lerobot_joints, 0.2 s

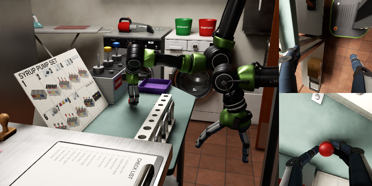R joints -16 7 92 -39 -90 -104, 524 -163 831, 0 0 -100, -46 89 0, 29, tips 0 -22 144, 12 24 147, -12 24 146. L joints -4 -53 138 1 -110 2, 130 219 846, 25 0 -97, -97 3 -25, 126, tips 0 75 145, 12 -74 147, -12 -74 147. Torso joints 661. Base. Camera 181 1076 1340, 23 -91 -34, -97 -24 -1
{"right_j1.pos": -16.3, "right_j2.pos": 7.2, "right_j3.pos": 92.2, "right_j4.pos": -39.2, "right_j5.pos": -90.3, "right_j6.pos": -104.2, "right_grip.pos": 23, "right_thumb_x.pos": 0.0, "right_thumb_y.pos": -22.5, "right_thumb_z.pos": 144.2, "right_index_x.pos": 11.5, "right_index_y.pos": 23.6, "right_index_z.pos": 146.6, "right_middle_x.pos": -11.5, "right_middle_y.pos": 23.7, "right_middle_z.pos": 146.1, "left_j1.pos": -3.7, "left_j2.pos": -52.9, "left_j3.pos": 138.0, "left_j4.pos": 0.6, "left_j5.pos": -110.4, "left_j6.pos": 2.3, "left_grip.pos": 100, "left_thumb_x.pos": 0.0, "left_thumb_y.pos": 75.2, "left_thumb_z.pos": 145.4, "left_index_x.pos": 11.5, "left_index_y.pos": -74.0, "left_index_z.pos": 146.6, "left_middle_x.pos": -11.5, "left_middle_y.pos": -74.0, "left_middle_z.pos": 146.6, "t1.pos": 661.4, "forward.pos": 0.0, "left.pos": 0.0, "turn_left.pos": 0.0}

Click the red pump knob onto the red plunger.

{"right_j1.pos": -14.6, "right_j2.pos": 11.0, "right_j3.pos": 97.0, "right_j4.pos": -39.3, "right_j5.pos": -96.2, "right_j6.pos": -110.7, "right_grip.pos": 11, "right_thumb_x.pos": 0.0, "right_thumb_y.pos": -14.0, "right_thumb_z.pos": 142.3, "right_index_x.pos": 11.5, "right_index_y.pos": 15.1, "right_index_z.pos": 144.1, "right_middle_x.pos": -11.5, "right_middle_y.pos": 15.7, "right_middle_z.pos": 144.2, "left_j1.pos": -3.7, "left_j2.pos": -52.9, "left_j3.pos": 137.9, "left_j4.pos": 0.6, "left_j5.pos": -110.4, "left_j6.pos": 2.4, "left_grip.pos": 100, "left_thumb_x.pos": 0.0, "left_thumb_y.pos": 75.2, "left_thumb_z.pos": 145.4, "left_index_x.pos": 11.5, "left_index_y.pos": -74.1, "left_index_z.pos": 146.5, "left_middle_x.pos": -11.5, "left_middle_y.pos": -74.1, "left_middle_z.pos": 146.5, "t1.pos": 661.4, "forward.pos": 0.0, "left.pos": 0.1, "turn_left.pos": 0.0}
